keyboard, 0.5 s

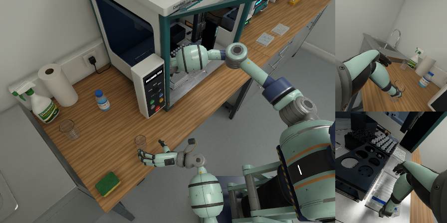R 44 890 823, -6 100 5, 71 1 71, 96, tips 15 -21 118, 21 114 119, 4 113 123, -13 114 118. L -80 829 357, -58 43 69, 81 19 56, 88, tips 15 5 124, 21 -98 126, 4 -98 126, -12 -99 122. Camera 1826, -1 84 55, 100 1 0

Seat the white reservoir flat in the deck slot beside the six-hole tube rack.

R> a1 f4 s1
